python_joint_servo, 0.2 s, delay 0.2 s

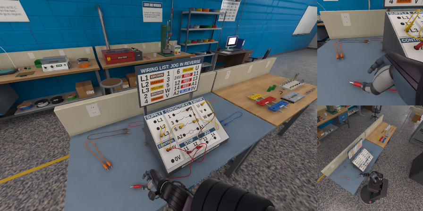R joints -37 19 -1 134 -3 -42 76, 335 -177 71, 47 49 -74, 76 -65 4, 15, tips 13 20 104, 13 59 105, 6 37 63, -8 34 55, -18 33 49. Torso joints 782. Base. Head -43 35. Camera 113 -63 671, 60 -56 -57, -69 -73 0
arm.servo_j([-0.640, 0.332, -0.016, 2.345, -0.045, -0.733, 1.318])
arm.gripper.move(0.015)
arm.move_thumb(0.013, 0.020, 0.104)
arm.move_index(0.013, 0.059, 0.105)
arm.move_middle(0.006, 0.037, 0.063)
arm.move_ring(-0.008, 0.034, 0.055)
arm.move_little(-0.018, 0.033, 0.049)
torso.move(0.782)
base.move(0.000, 0.000, 0.000)
head.move(-0.755, 0.612)

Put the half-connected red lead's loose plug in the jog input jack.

arm.servo_j([-0.585, 0.290, -0.083, 2.234, -0.047, -0.679, 1.303])
arm.move_little(-0.018, 0.034, 0.049)
head.move(-0.752, 0.613)
